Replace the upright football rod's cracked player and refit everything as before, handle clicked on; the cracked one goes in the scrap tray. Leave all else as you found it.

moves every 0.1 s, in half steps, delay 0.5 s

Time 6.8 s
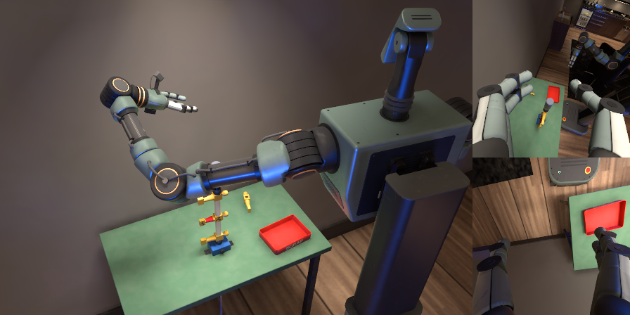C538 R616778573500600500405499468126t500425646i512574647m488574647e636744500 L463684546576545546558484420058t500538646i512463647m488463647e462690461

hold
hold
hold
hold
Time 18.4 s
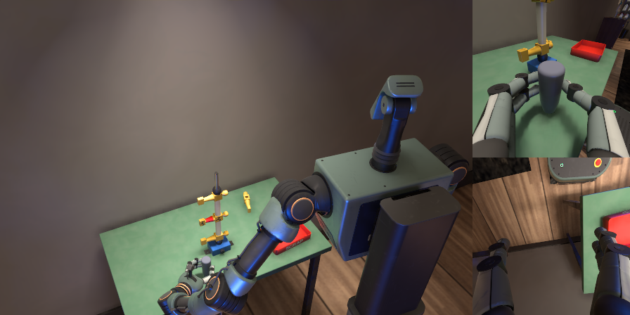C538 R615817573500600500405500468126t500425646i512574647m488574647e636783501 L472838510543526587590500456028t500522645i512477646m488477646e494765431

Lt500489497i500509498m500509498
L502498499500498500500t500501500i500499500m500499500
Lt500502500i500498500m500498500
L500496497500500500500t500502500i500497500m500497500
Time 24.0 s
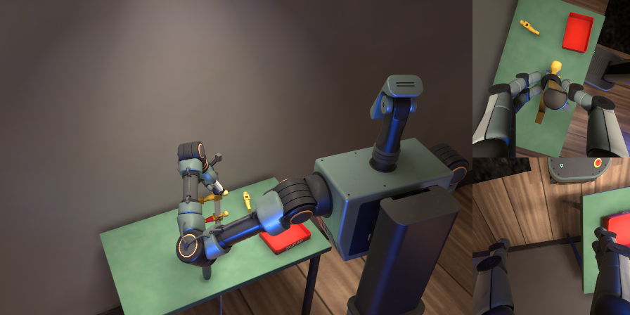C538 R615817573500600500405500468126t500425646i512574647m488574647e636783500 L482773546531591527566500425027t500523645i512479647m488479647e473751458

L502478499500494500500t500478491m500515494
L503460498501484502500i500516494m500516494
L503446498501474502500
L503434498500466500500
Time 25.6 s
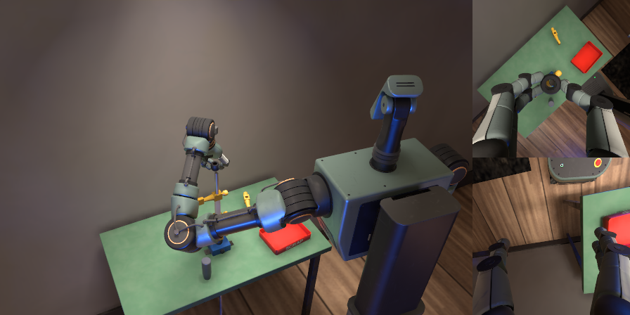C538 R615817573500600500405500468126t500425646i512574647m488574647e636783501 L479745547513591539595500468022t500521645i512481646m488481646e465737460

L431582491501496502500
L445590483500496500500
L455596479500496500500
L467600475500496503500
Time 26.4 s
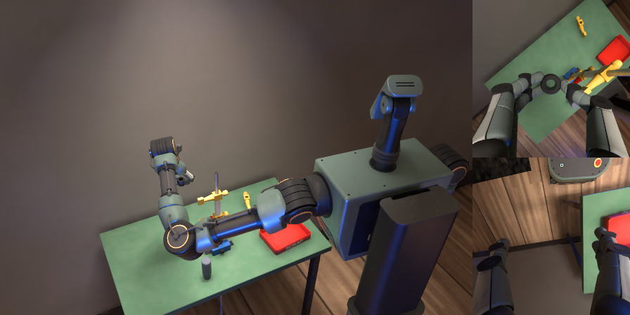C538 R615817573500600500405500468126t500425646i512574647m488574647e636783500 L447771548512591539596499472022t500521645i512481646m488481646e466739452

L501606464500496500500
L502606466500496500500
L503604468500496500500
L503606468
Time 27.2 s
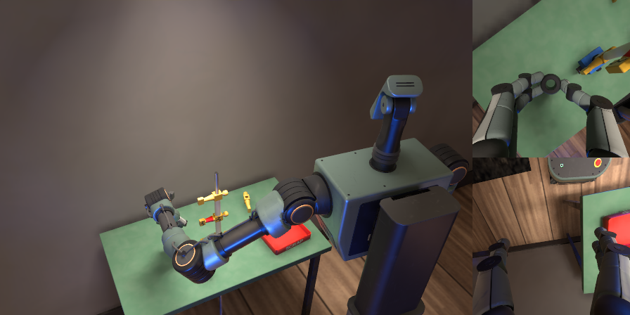C538 R615817573500600500405500468126t500425646i512574647m488574647e636783501 L441816535510591540597499477022t500521645i512481646m488481646e475751443

L502540496
L503516498
L502502499
hold
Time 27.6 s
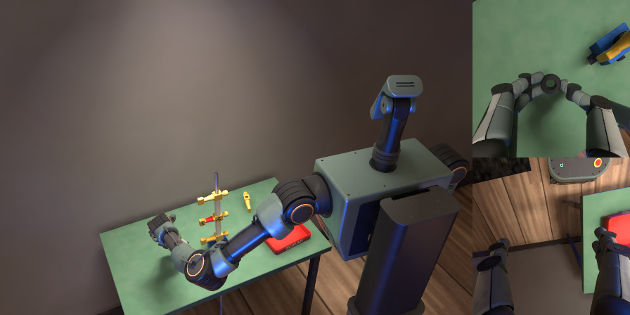C538 R615817573500600500405500468126t500425646i512574647m488574647e636783501 L441835530509591540598499479022t500521645i512481646m488481646e481758445

hold
hold
hold
hold
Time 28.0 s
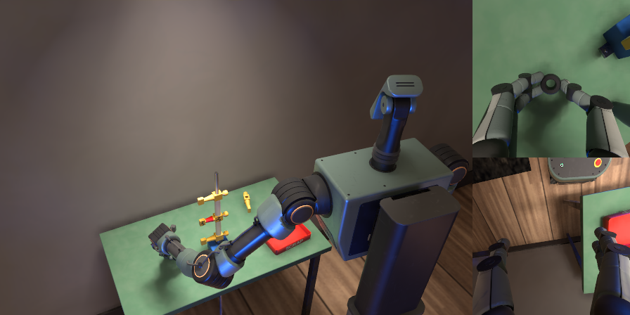C538 R615817573500600500405500468126t500425646i512574647m488574647e636783501 L441845529509591540598499480022t500521645i512481646m488481646e484763449

L502496499
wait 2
L502504499500500503500
L503510500498500504500
L504514499498500504500
L503514500498498504500
L502514499
L503510500498500501500
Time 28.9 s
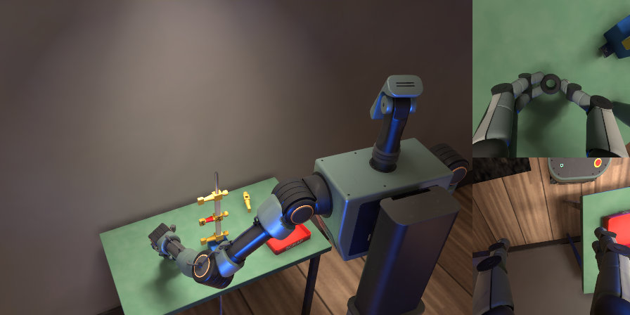C538 R615817573500600500405500468126t500425646i512574647m488574647e636783501 L441845529508591540598500480022t500521645i512481646m488481646e484763449

L502504499
hold
hold
hold
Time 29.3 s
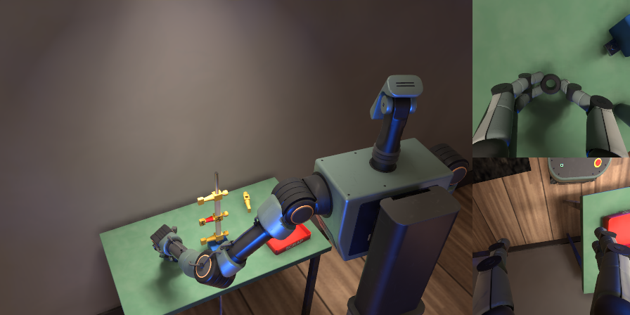C538 R615817573500600500405500468126t500425646i512574647m488574647e636783501 L441849529506592538598502481022t500521645i512481646m488481646e486765451

hold
Lt500484494i500513496m500512496
Lt500494498i500504499m500504499
Lt500501500i500499500m500499500
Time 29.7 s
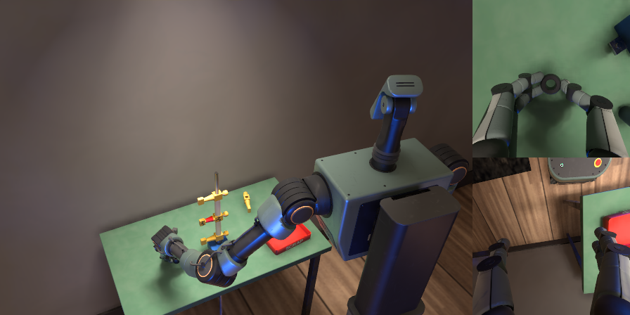C538 R615817573500600500405500468126t500425646i512574647m488574647e636783501 L441850529505593538598502481022t500521645i512481646m488481646e486765452

L502496499t500502500i500498500m500498500
L501488494t500503500i500497500m500497500
L500472490t500504500i500496500m500496500
L498446484502506499500t500507500i500492500m500492500
L498424484505514496500t500505500
L498404494508524494500
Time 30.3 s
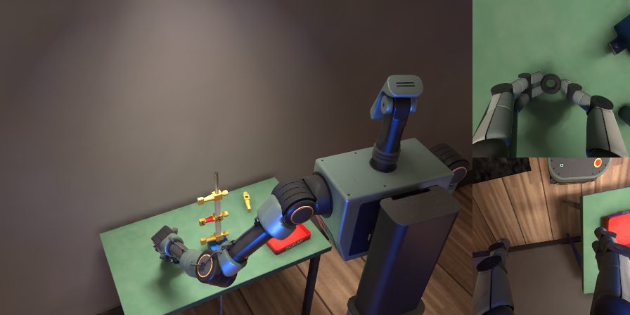C538 R615817573500600500405500468126t500425646i512574647m488574647e636783500 L441850529505593538598502481025t500523645i512480647m488480647e486765452

L499394506508530491500
L499388516510532490500
L500390520510532490500
L503386520511532492500
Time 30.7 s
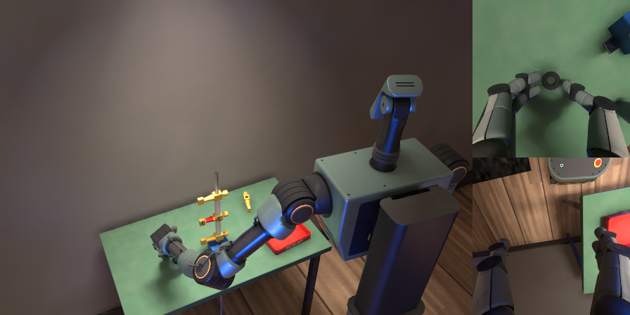C538 R615817573500600500405500468126t500425646i512574647m488574647e636783501 L441843527507592538598502478037t500528645i512474647m488474647e482760445

L507390520510532493500
L513390520510532493500
L517390522508532491500
L524392522508530491500
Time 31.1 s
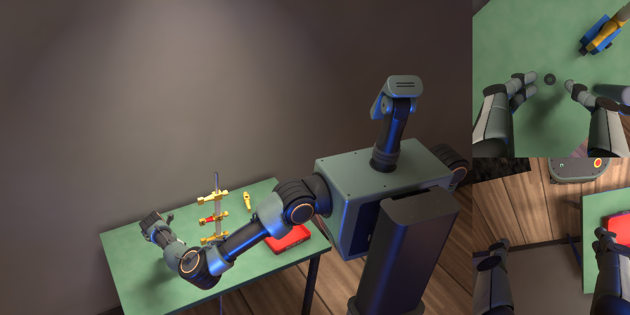C538 R615817573500600500405500468126t500425646i512574647m488574647e636783501 L440824528518590541592499461042t500530645i512471647m488471647e475751442

L534396522508530491500
L547404520510528493500
L560412520510528493500
L580428520508528491500
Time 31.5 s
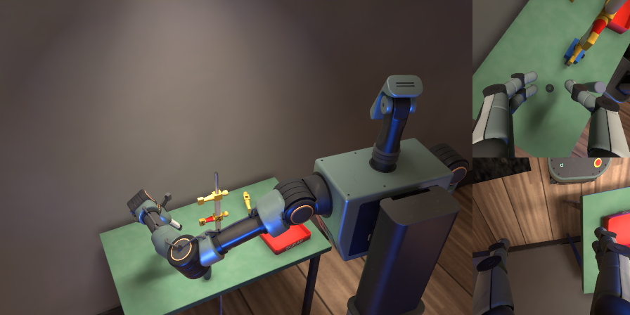C538 R615817573500600500405500468126t500425646i512574647m488574647e636783501 L442802532533585541581497441042t500530645i512471647m488471647e468741444

L595452521508526491500
L600486521508524494500
L599512519506520495500
L578532517504514495500
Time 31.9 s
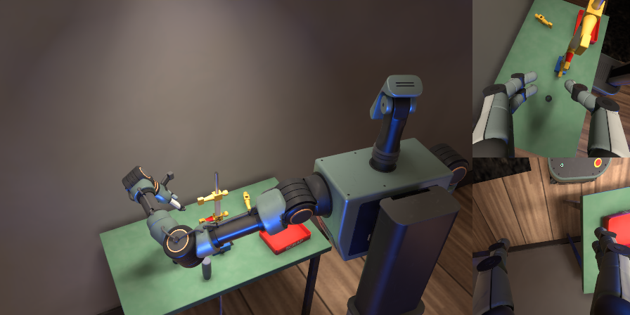C538 R615817573500600500405500468126t500425646i512574647m488574647e636783501 L450778538547580537564498423042t500530645i512471647m488471647e465736450

L558540517502508496500
L538536514502504499500
L526524508
L515512504
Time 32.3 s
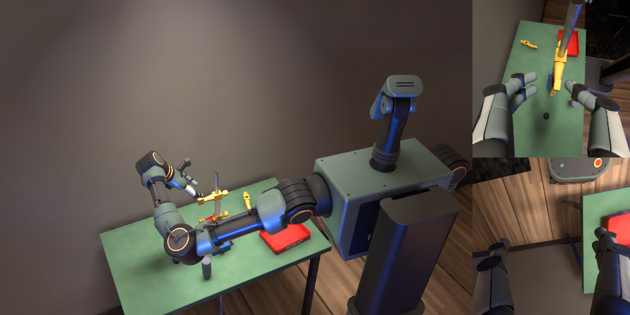C538 R615817573500600500405500468126t500425646i512574647m488574647e636783500 L469771542557576532549500413042t500530645i512471647m488471647e467742452

hold
L502498499
hold
Lt500496500i500505500m500504500
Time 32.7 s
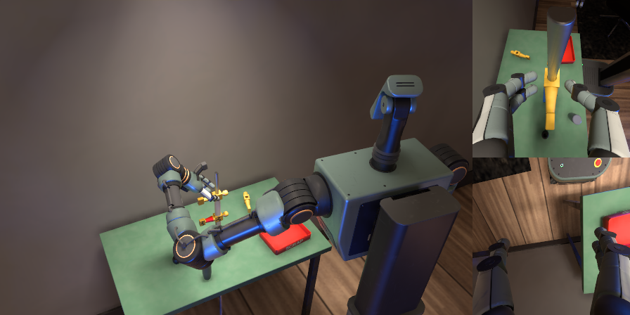C538 R615817573500600500405500468126t500425646i512574647m488574647e636783500 L479778546560574530544500410042t500530645i512471647m488471647e472750455

Lt500495500i500506500m500505500
Lt500495500i500506500m500505500
Lt500495500i500506500m500505500
Lt500495500i500506500m500505500
Lt500495500i500506500m500505500
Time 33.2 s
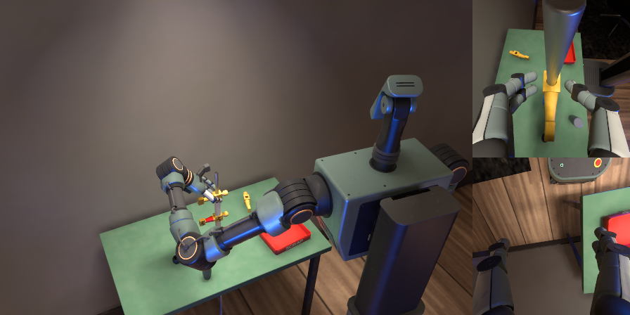C538 R615817573500600500405500468126t500425646i512574647m488574647e636783500 L480780546560574530544500410041t500530645i512471647m488471647e473751455

Lt500495500i500506500m500505500
Lt500500501i500501500m500505500
Lt500499500i500502499m500501500
Lt500484493i500513495m500511496
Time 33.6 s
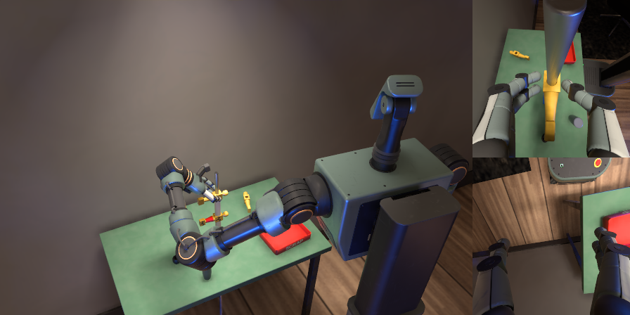C538 R615817573500600500405500468126t500425646i512574647m488574647e636783500 L480780546560574530544500410028t500523645i512478647m488477647e473751455

Lt500469484i500525489m500522490
Lt500461475i500532484m500530485
Li500532483
L503498498t500463477i500533483
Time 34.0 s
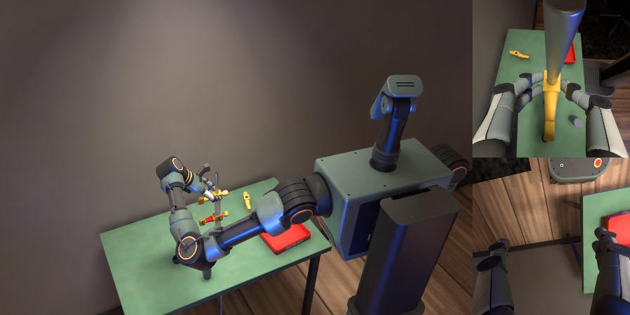C538 R615817573500600500405500468126t500425646i512574647m488574647e636783500 L480780546560574530544500410022t500521646i512481647m488482647e473751455

L503498498
Lt500464478m500530485
hold
hold
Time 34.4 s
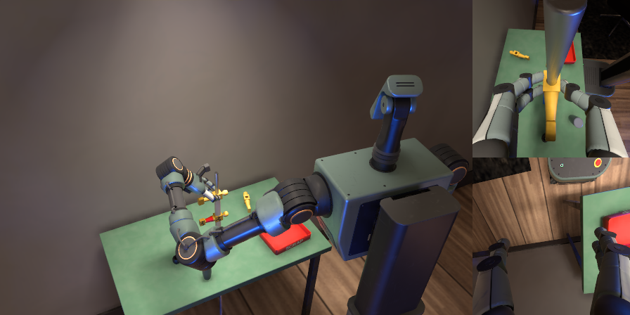C538 R615817573500600500405500468126t500425646i512574647m488574647e636783500 L480780546560574530544500410017t500517644i512483647m488483646e473751455

L503484498
L503466498
L503438498
L503414498
L503398498
L503390498
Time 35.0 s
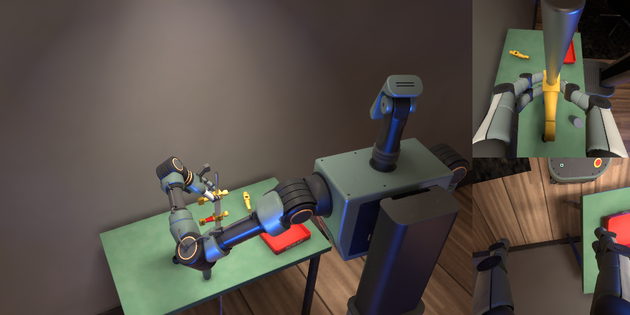C538 R615817573500600500405500468126t500425646i512574647m488574647e636783500 L480780546560574530544500410017t500517644i512482647m488483646e473751455

L503394498
L502408499
L492440499500494500500
L474470499500488500500
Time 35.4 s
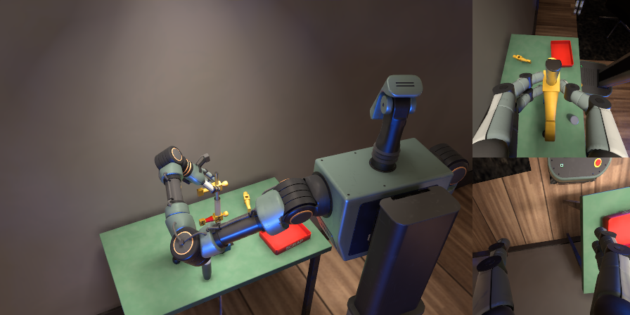C538 R615817573500600500405500468126t500425646i512574647m488574647e636783500 L480763546560574530544500410017t500517644i512482647m488483646e468743456

L444500499500480500500
L417520499502476499500
L406540500500474500500
L407554502500472500500
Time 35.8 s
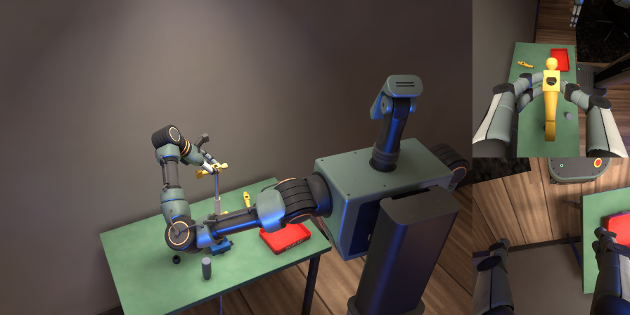C538 R615817573500600500405500468126t500425646i512574647m488574647e636783500 L480745546559575530545500411017t500517644i512482647m488483646e465737460

L417568502501472502500
L424578499500470503500
L434588494500470503500
L443594490500470503500
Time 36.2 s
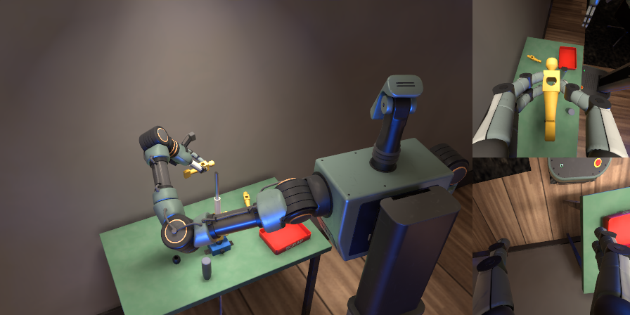C538 R615817573500600500405500468126t500425646i512574647m488574647e636783500 L466747546555574538557500418017t500517644i512482647m488483646e463733456

L454602485500470503500
L463606480501470502500
L474604475501470502500
L481606467498470501500
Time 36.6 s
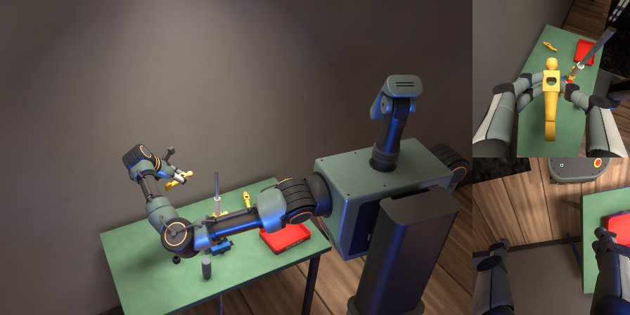C538 R615817573500600500405500468126t500425646i512574647m488574647e636783500 L447765547545574550574500433017t500517644i512482647m488483646e464734452

L486602461498472501500
L488602454501472502500
L491598447501472502500
L494596438500472503500
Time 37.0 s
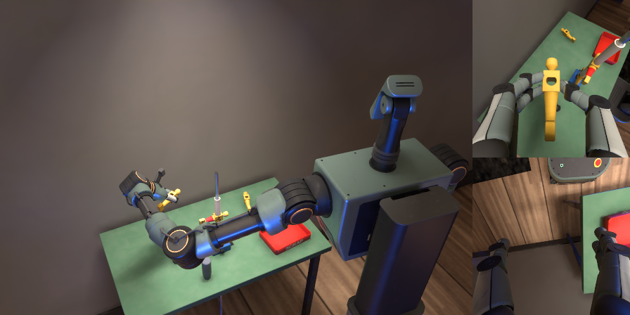C538 R615817573500600500405500468126t500425646i512574647m488574647e636783500 L438787543533574558587501451017t500517644i512482647m488483646e466738445

L494592432498472501500
L495588426500472500500
L494584422501474502500
L493578420500474503500
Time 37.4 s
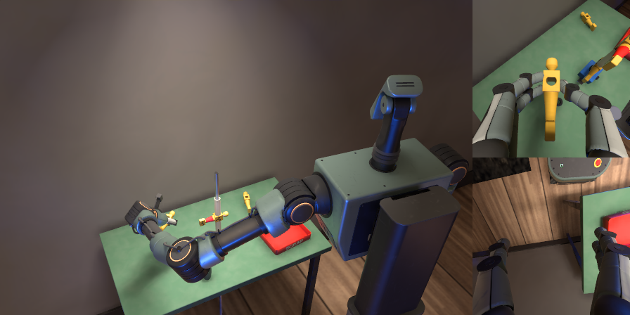C538 R615817573500600500405500468126t500425646i512574647m488574647e636783501 L434809534520575564595501469017t500517644i512482647m488483646e470741438

L490572423498474501500
L490566433500476500500
L494550455500484500500
L499534476498490501500
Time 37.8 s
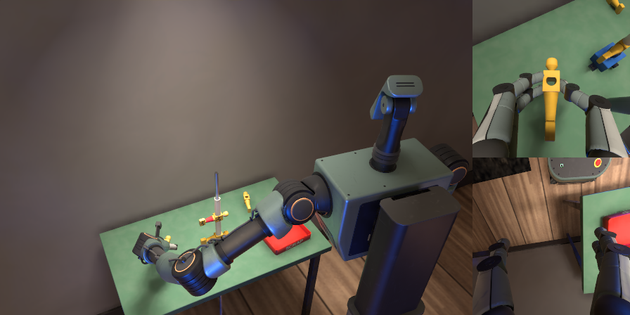C538 R615817573500600500405500468126t500425646i512574647m488574647e636783501 L433828520507575566599501488017t500517644i512482647m488483646e475744430

L500514493498494501500
hold
hold
hold
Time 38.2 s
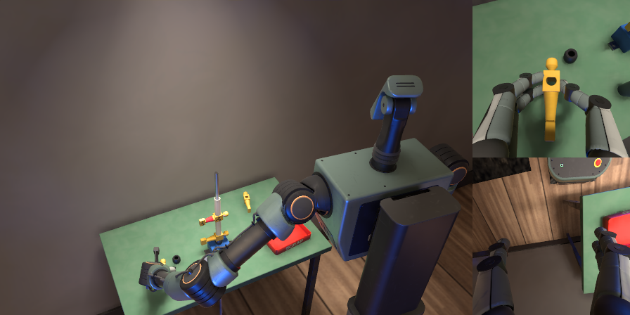C538 R615817573500600500405500468126t500425646i512574647m488574647e636783501 L430841507496575566600502503017t500517644i512482647m488483646e479748427

hold
hold
hold
L500496500
hold
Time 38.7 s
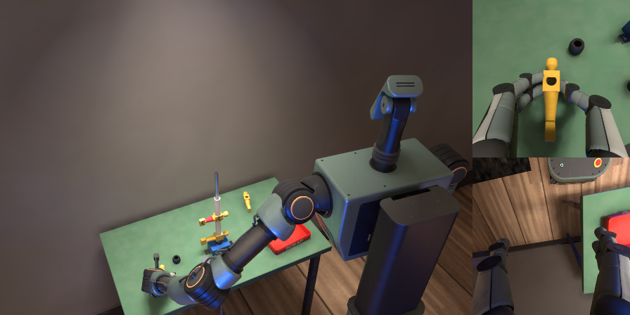C538 R615817573500600500405500468126t500425646i512574647m488574647e636783501 L430845505494575566600502507017t500517644i512482647m488483646e481751427

L502496499
hold
L502498499t500465479i500534482m500530484
L502504499
L502510499
L502514499501500502500
L503514500
L504514499
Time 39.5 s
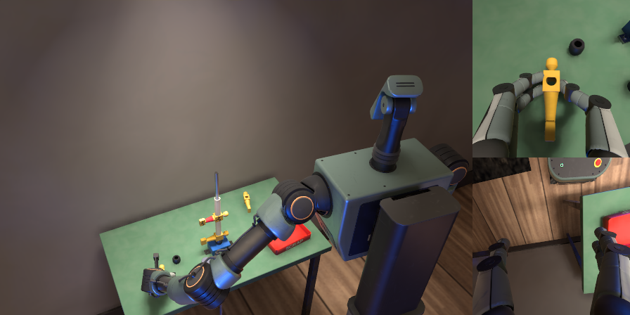C538 R615817573500600500405500468126t500425646i512574647m488574647e636783501 L430845505494575566600502507017t500517644i512482647m488483646e481751427

L503510500
hold
L502500499
hold
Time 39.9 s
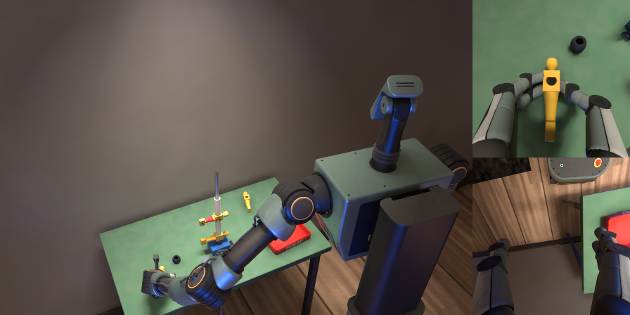C538 R615817573500600500405500468126t500425646i512574647m488574647e636783501 L430847505494575566600503507017t500517644i512483647m488483646e483754429

hold
Lt500472486i500526488m500523489
Lt500490496i500509497m500508497
Lt500501500i500499500m500499500
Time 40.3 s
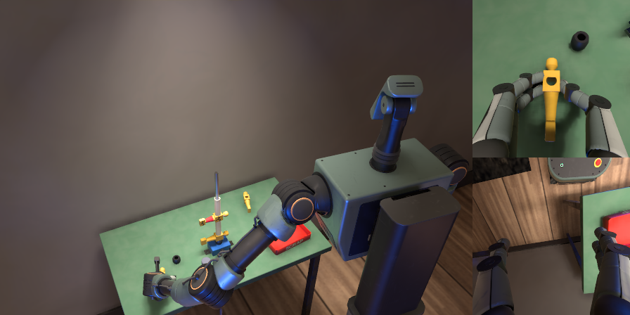C538 R615817573500600500405500468126t500425646i512574647m488574647e636783501 L430849506494575566600503507017t500517644i512483647m488483646e484756430

L500494497t500502500i500498500m500498500
L503488490t500502500i500497500m500497500
L502480483t500503500i500496500m500497500
L505470479502502499500t500506500i500494500m500495500
L503464480503506498500
L500454500509514496500m500497500
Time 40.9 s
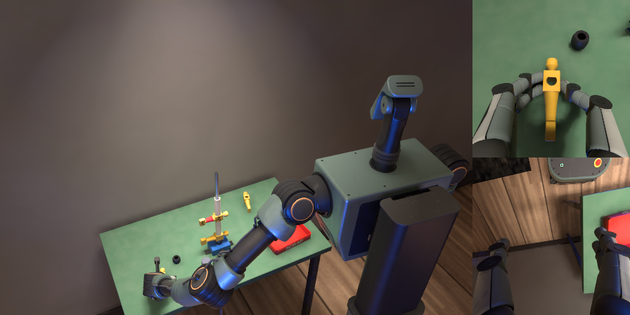C538 R615817573500600500405500468126t500425646i512574647m488574647e636783501 L430850505494575566600503507021t500520645i512481647m488481646e484756430

L495444524515520494500i500499499m500498500
L495430544518526491500t500500501
L501422552520528490500
L507416552522528489500
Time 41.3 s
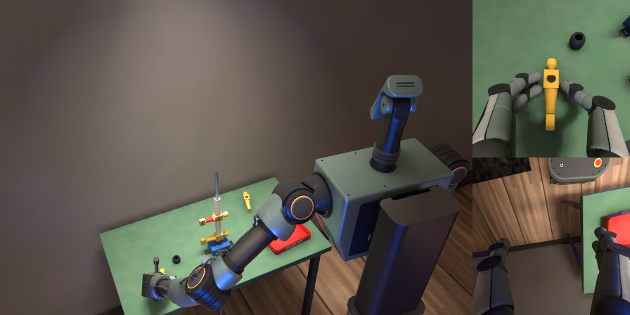C538 R615817573500600500405500468126t500425646i512574647m488574647e636783501 L430844502495574567600502505032t500525645i512475647m488477646e481749425

L515414551522528489500
L525416547522530489500i500500501
L532420543522530489500
L541424542522530489500
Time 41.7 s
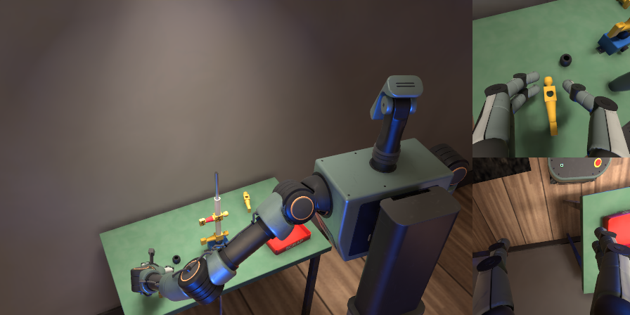C538 R615817573500600500405500468126t500425646i512574647m488574647e636783501 L430831509511566574599496488035t500526646i512474646m488475646e477746429

L547430537520528490500
L556432535522528489500
L562436534522530489500
L570444530522530489500
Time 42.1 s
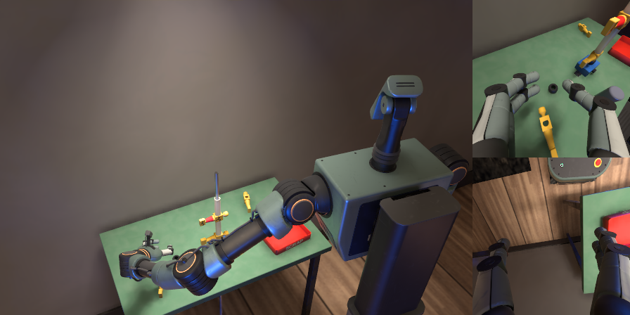C538 R615817573500600500405500468126t500425646i512574647m488574647e636783501 L434814520532552579594492467035t500526646i512474647m488475646e473745435

L574448530522530489500
L580458530520528490500
L584466532520528490500
L589478539522530489500
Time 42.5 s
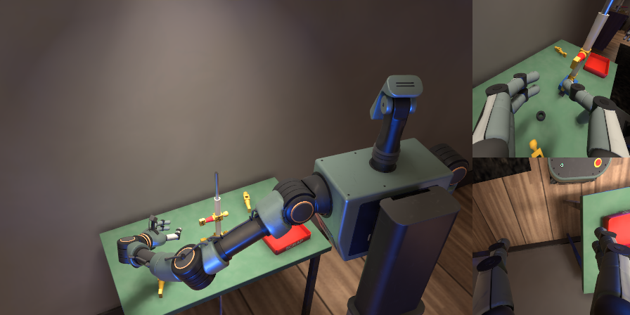C538 R615817573500600500405500468126t500425646i512574647m488574647e636783501 L445800528552537577584492447035t500526646i512474647m488475646e472745438

L585486544520528490500
L576496546514520492500
L561502539509512496500
L544502529
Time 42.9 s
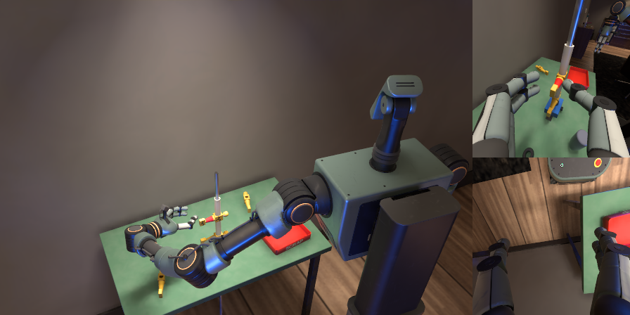C538 R615817573500600500405500468126t500425646i512574647m488574647e636783501 L462791534569522569571495430035t500526646i512474647m488475646e474750442

L530500517
L516500508
hold
L502498499
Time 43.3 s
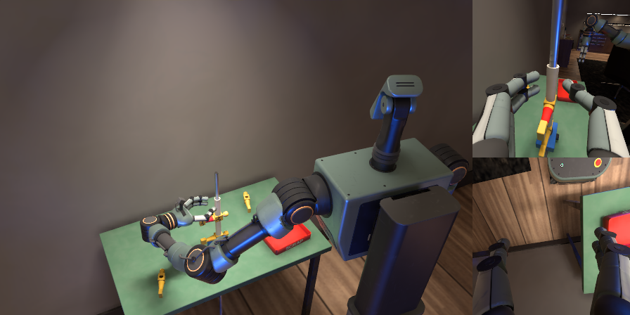C538 R615817573500600500405500468126t500425646i512574647m488574647e636783501 L477790543580511559559500420035t500526646i512474647m488475646e481760452

hold
Lt500495500i500505500m500504501
Lt500494500i500506500m500504501
Lt500494500i500506500m500505500
